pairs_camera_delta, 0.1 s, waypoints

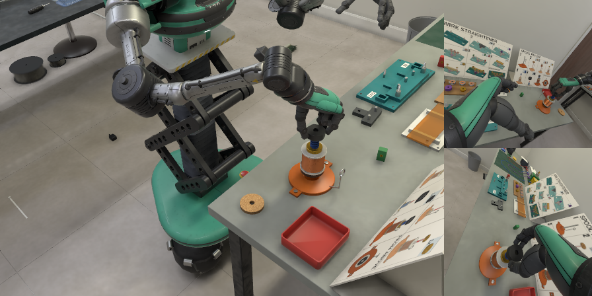R 205 -39 956, 7 74 67, 92 -30 24, 37, tips 15 20 124, 24 73 125, 6 72 125, -10 41 57, -22 41 51. L 360 -348 1144, -53 84 -14, -74 -38 56, 96, tips 15 12 123, 21 -106 124, 4 -106 125, -13 -107 122, -28 -104 102. Camera 779, -7 -74 -67

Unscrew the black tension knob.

R: position x=-1 y=+0 z=+1 rotation rx=-0.1 ry=-1.6 rz=-1.8 grip=+2 thumb thumb_x=+0 thumb_y=-1 thumb_z=+0 index index_x=+0 index_y=+2 index_z=+0 middle middle_x=+0 middle_y=+2 middle_z=+0 ring ring_x=+0 ring_y=+0 ring_z=+0 little little_x=+1 little_y=+0 little_z=+0 | L: position x=-1 y=-1 z=+0
